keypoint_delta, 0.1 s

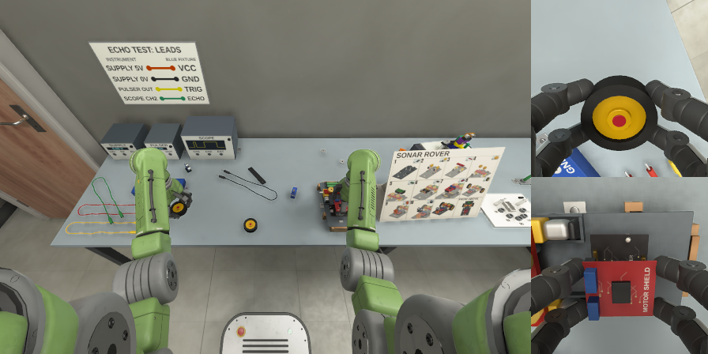R 300 716 420, 1 100 0, 1 0 -100, 47, tips 18 -31 146, 18 32 146, -18 32 147, -18 -31 146. L -321 676 383, 0 100 0, -50 0 -86, 36, tips 19 26 146, 18 -26 146, -18 -27 146, -18 27 146. Base. Head 0 52. Camera 1598, 0 79 62, 100 0 0

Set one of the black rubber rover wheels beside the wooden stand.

R500513500500499486500500515t500509498i500486497m500486497r500514497 L500500500508500513493500487t500487496i501520494m501519495r501480494 B500500500
